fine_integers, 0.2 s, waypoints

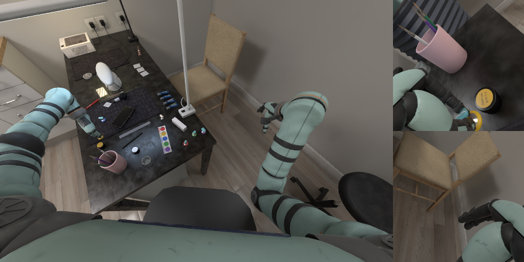R 446 -230 190, 0 0 -100, 100 0 0, 81, tips 13 -10 103, 18 89 104, 3 90 105. L 397 517 54, -1 0 -100, 61 79 -1, 0, tips 13 -29 104, 14 -45 106, 5 -37 59. Base. Head 4 53. Camera 121 7 620, 51 4 -86, 7 -100 -1
44641,-23008,18956,-22213,-22209,37,8060,1259,-1032,10331,1784,8896,10429,338,8961,10529,39681,51691,5395,-10089,-29705,66,0,1265,-2908,10414,1369,-4491,10556,529,-3657,5922,0,0,0,728,9223

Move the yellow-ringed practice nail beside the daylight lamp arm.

44645,-22999,18953,-22209,-22207,12,8060,1258,-1031,10331,1784,8896,10429,337,8961,10529,43556,49017,5439,-5709,-30877,90,98,1294,-3291,10304,1390,-4115,10429,526,-3656,5908,-2,0,0,728,9224
